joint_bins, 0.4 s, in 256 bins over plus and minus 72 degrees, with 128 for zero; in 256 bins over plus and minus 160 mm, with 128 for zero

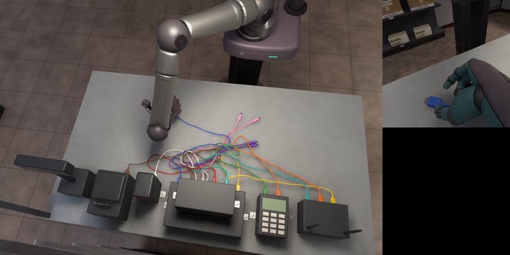R joints 47 76 20 72 135 -95 48, 308 -335 846, -50 -50 -70, -74 67 5, 20, tips 15 23 125, 15 71 125, 6 44 74, -10 40 66, -22 39 59. Torso joints 755. Base. Camera 879 -43 1950, -38 -13 -91, -17 98 -7

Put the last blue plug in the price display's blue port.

129 134 126 124 126 131 127 53 128 128 128 128 128 128 128 128 128 128 128 128 128 128 128 128 128 128 128
